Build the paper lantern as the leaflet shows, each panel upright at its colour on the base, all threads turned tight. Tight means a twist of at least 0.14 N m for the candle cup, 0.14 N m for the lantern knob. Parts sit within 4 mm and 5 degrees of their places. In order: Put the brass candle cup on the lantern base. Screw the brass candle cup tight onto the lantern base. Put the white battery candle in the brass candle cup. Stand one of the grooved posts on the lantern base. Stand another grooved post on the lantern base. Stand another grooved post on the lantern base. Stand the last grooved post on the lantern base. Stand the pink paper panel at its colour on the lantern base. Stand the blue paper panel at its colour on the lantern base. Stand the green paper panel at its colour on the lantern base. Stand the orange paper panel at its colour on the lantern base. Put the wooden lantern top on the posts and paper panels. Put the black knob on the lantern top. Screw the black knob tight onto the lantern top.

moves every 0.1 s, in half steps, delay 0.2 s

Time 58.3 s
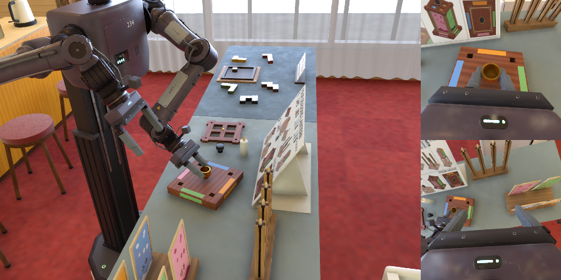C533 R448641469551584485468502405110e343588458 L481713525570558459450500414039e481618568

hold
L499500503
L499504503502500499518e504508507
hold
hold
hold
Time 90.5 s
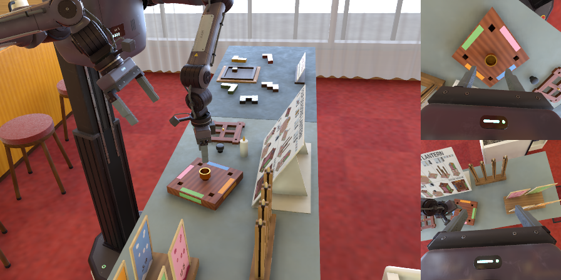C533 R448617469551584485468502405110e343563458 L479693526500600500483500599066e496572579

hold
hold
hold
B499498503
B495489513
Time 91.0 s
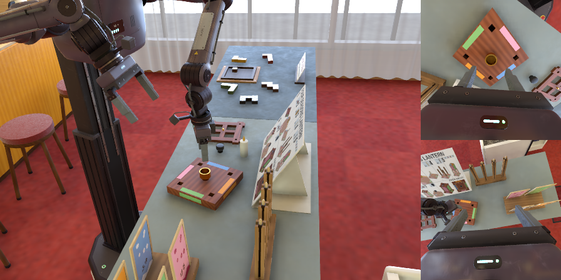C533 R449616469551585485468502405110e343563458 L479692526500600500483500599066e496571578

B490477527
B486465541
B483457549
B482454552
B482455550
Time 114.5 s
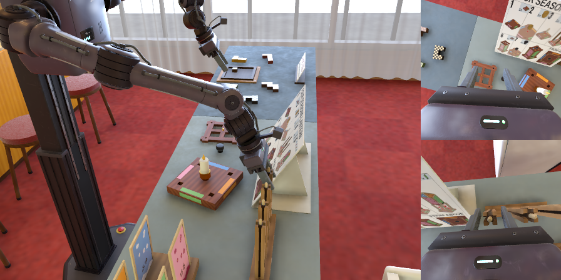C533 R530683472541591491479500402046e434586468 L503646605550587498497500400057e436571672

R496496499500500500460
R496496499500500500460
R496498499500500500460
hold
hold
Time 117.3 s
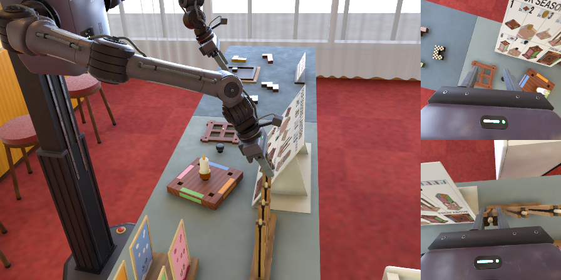C533 R529672474542591492482500402024e432579462 L503646605550587498497500400057e436571672

R453446579500464500500
R451454586500464502500
R450464590500464502500
R448472591500464500500
R446482591500464500500e503486505
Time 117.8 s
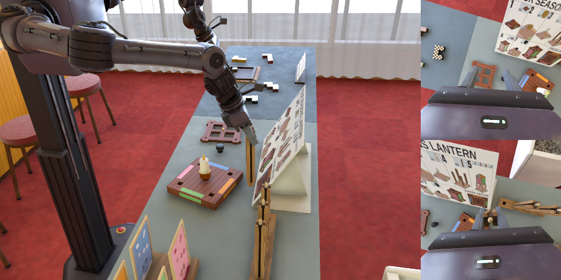C533 R518656493542591505513500401024e427568453 L503645605550587498497500400057e436571672

R444490592500464500500e509488512
R440500593500464500500e512496516
R438508591500464500500e512500518
R437514587502466501500
R434518584502466501500
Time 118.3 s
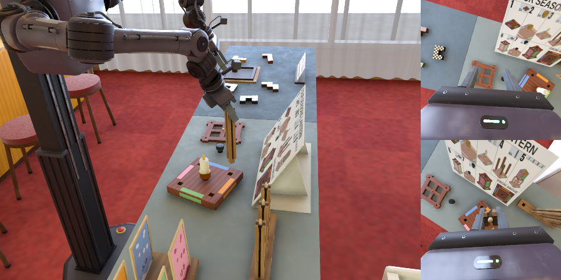C533 R503652518538591519546499411024e428565454 L503646605550587498497500400057e437571672

R430526578500464500500
R429534573500464500500
R433542565500466500500
R439550556500468500500
R454556538500474500500
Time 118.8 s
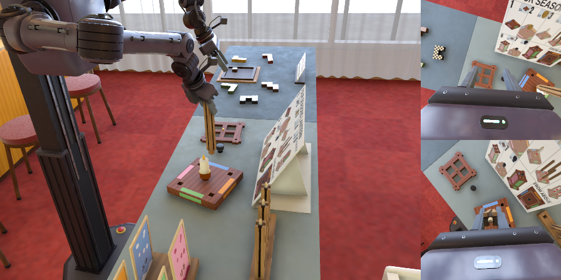C533 R486659541529591530573500431024e431568459 L503645605550587498497500400057e437571672

R468556522502484500500
R484542510502492500500
R492526502
R496512499
hold
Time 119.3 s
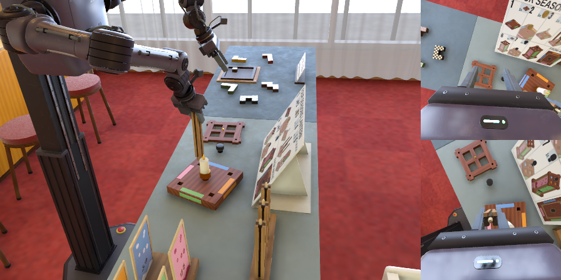C533 R475673551522591536585500447024e434576464 L503646605550587498497500400057e437572672

R498498499
hold
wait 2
R500498498
hold
R500498498
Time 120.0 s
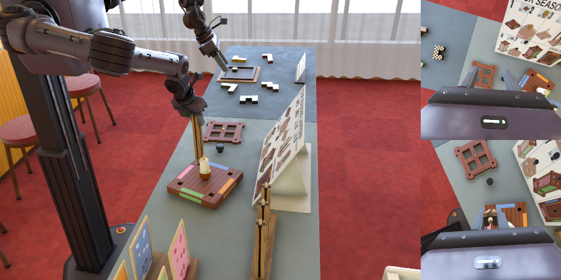C533 R475675551522591536585500447024e434577465 L503646605550587498497500400057e437571672

hold
hold
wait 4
R496500499
R496502499
R493502498
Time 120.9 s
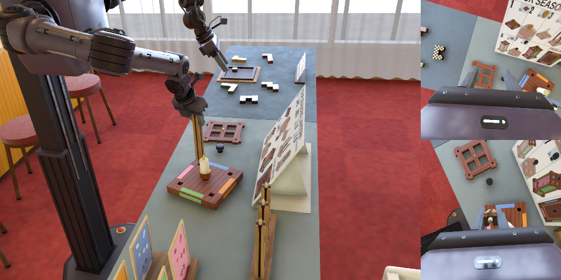C533 R476675551523591536585500447024e434577465 L503646605550587498497500400057e437571672

R495502497500498500500
R496508499
R498514499
R498516499
R498516499
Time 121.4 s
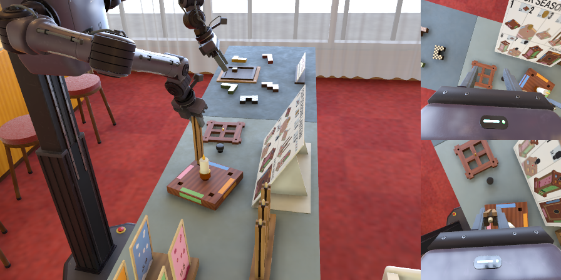C533 R475677551522591536585500448024e434577465 L503646605550587498497500400057e437571672

R498516499
R498514499
R496508499
R496502499
hold
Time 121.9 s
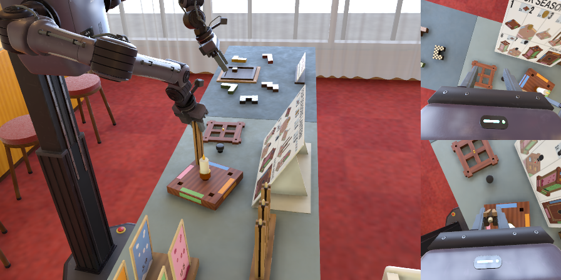C533 R475682551522591536585500448024e434580466 L503646605550587498497500400057e437571672

hold
R498498499500500500522
hold
hold
hold
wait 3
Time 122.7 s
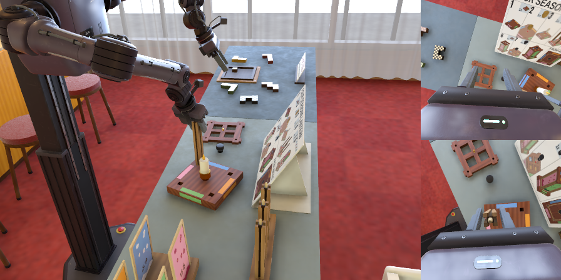C533 R475682551522591536585500448046e434581466 L503646605550587498497500400057e437571672

hold
hold
hold
hold
hold
R498490499e503490505
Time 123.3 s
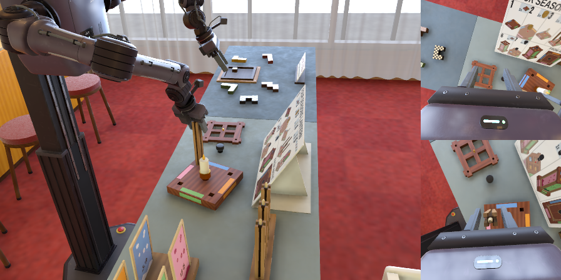C533 R475682551522591536585500448046e434581466 L503646605550587498497500400057e437571672

R498478499
R498460499500500500500
R496446499
R499430496
R500424492500504500500
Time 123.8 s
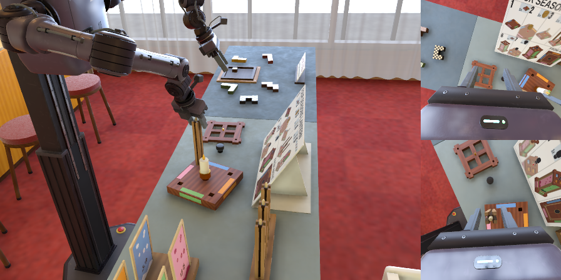C533 R475676551522591536585500448046e434577465 L503646605550587498497500400057e437571672

R507424476500512500500
R514430455500520500500
R523436433500528500500
R527442417500534500500
R531452406500534500500
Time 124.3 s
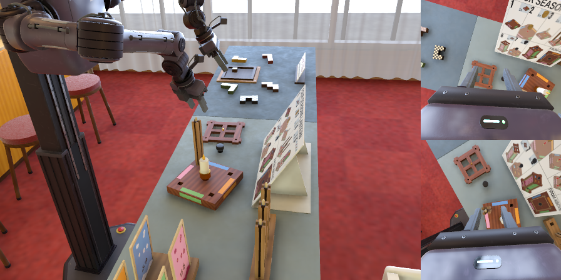C533 R478656544526591533579500439046e431567459 L503646605550587498497500400057e437571672

R534462401500534502500e464476461
R535472399500536502500
R535482397498536500500
R537492396498534500500
R539500396500534500500
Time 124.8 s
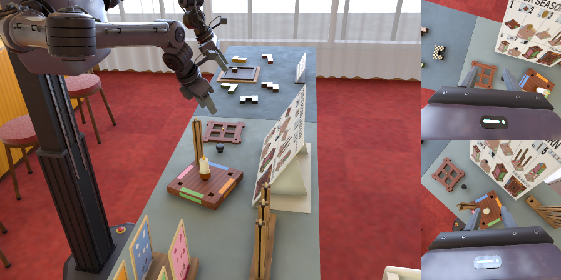C533 R487645518535591523554501416046e420560447 L503645605550587498497500400057e437571672

R539508396500534500500
R539514396498534500500
R541518398498534500500
R542524401500534498500e502512500
R545530405500534498500e512516507
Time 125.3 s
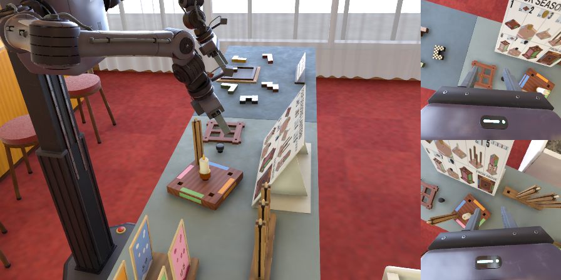C533 R499647490539591510525500403046e414561441 L503645605550587498497500400057e437571672

R543534407500534500500e520522514
R547542415500536500500e530528524
R549546422500536498500e536530530
R543550438498528499500
R535550457498520500500
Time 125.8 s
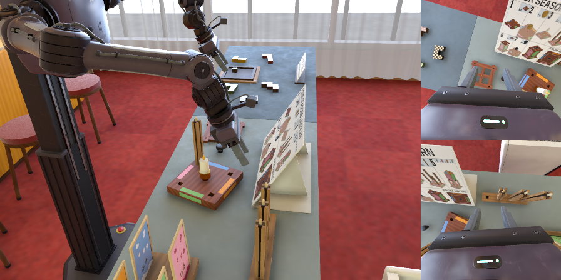C533 R512657465540591497492501400046e417566443 L503645605550587498497500400057e437571672

R523538478500510500500
R513524493500504498500
R501510498
R496502499
hold
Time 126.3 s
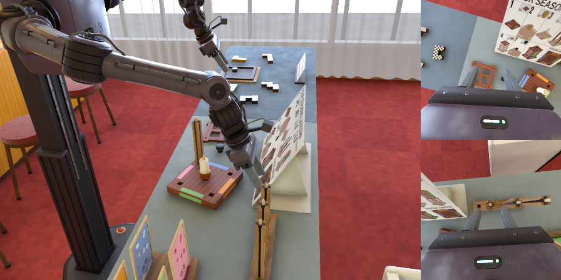C533 R520668456540591491479500402046e424574450 L503646605550587498497500400057e436571672

hold
R502508500
R506518499
R508528498
R511536495502498500500
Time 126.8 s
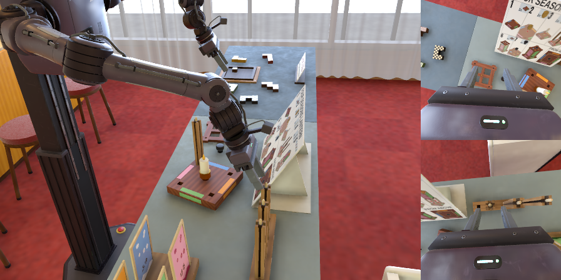C533 R521669456540591491478500402046e424575450 L503645605550587498497500400057e436571672

R513538495
R511536495500500500500
R510530498
R508524498
R504518499
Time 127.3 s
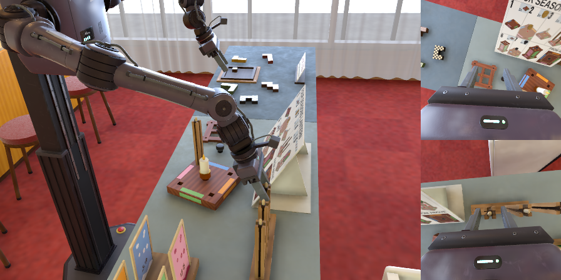C533 R525679455540591492479500402046e428581457 L503646605550587498497500400057e436571672

R501510498
hold
hold
R496498499500500500460
R496498499500500500460
R494498501500500500460
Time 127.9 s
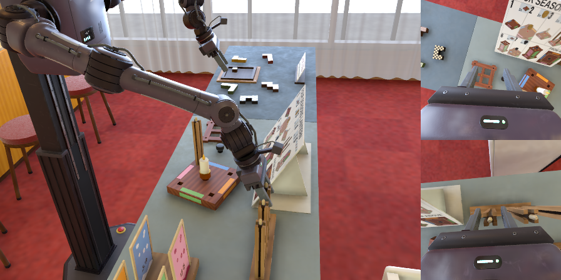C533 R526683455540591492479500402046e431585462 L503646605550587498497500400057e436571672

hold
hold
R496498499500500500468
hold
hold
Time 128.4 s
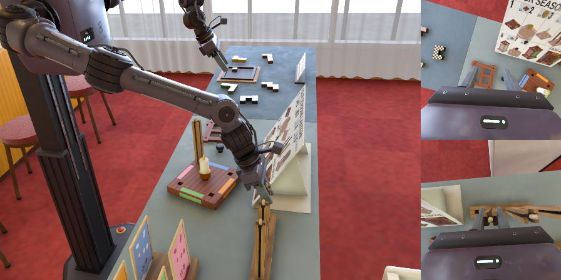C533 R526683455540591492479500402024e431585462 L503646605550587498497500400057e436571672

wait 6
R492498500
hold
hold
hold
R496488499
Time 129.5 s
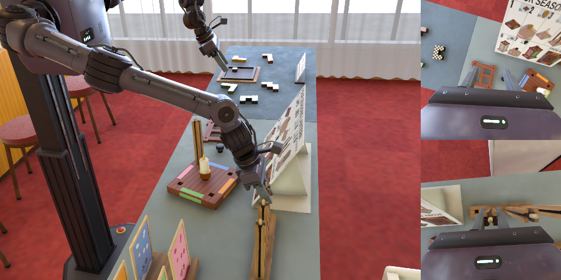C533 R526683455540591492479500402024e430585461 L503646605550587498497500400057e436571672

R494476499
R494458499
R491444504
R476436518500504500500
R459438535500508500500
